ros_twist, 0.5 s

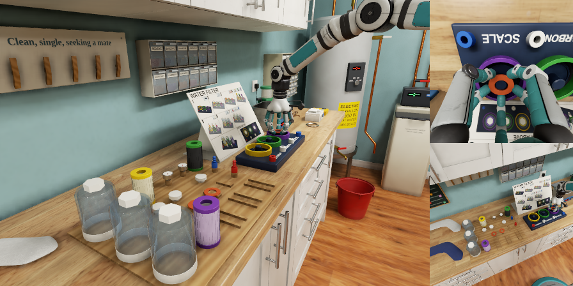R 760 -127 66, 0 0 -100, 68 73 0, 45, tips 0 -30 146, 29 -9 146, 18 24 146, -19 25 147, -28 -10 146. Base. Camera 168 903 416, 66 -68 -33, -72 -69 -3

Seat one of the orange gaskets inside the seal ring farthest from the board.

twist: {linear: {x: -0.001, y: 0.000, z: -0.011}, angular: {x: 0.00, y: 0.00, z: 0.00}}
gripper: {position: 0.044}
thumb: {thumb_x: 0.000, thumb_y: 0.000, thumb_z: 0.000}
index: {index_x: 0.002, index_y: -0.002, index_z: 0.001}
middle: {middle_x: 0.002, middle_y: 0.003, middle_z: -0.001}
ring: {ring_x: 0.002, ring_y: 0.001, ring_z: 0.001}
little: {little_x: -0.002, little_y: 0.000, little_z: 0.000}
cmd_vel: {linear: {x: 0.000, y: 0.000}, angular: {z: 0.000}}
